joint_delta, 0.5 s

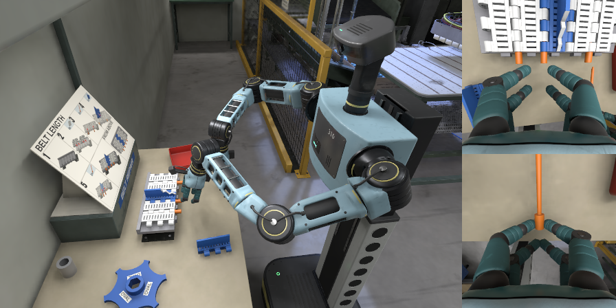R joints 74 54 -87 113 -103 85 -29, 426 -195 52, -1 0 -100, -3 -100 0, 10, tips 19 -12 130, 19 14 131, -19 7 131, -19 -5 131. L joints 63 4 -62 77 -136 89 -32, 555 -53 102, 31 -14 -94, -5 -99 13, 24, tips 19 20 131, 19 -20 131, -19 -20 131, -19 20 131. Torso joints 721. Base. Camera 503 678 816, -11 -80 -60, -99 13 1

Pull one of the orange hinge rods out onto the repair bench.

R459548483478473449440490t500504498i500493497m500493497r500507496 L479453475402466423495501t500500500i500500500m500500500r500500500 B500500500
